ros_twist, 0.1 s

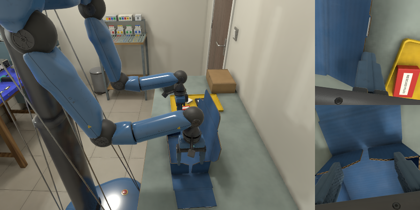R 502 -129 84, 0 0 -100, -99 -11 0, 83. L 462 267 41, 1 -5 -100, -11 99 -5, 0. Base. Camera 440 -716 745, -9 83 -55, 100 8 -3

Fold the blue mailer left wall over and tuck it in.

right_twist: {linear: {x: 0.000, y: 0.000, z: 0.000}, angular: {x: 0.00, y: 0.00, z: 0.00}}
right_gripper: {position: 0.084}
left_twist: {linear: {x: 0.011, y: -0.120, z: 0.112}, angular: {x: -0.31, y: -0.01, z: 0.02}}
left_gripper: {position: 0.000}
cmd_vel: {linear: {x: 0.000, y: 0.000}, angular: {z: 0.00}}
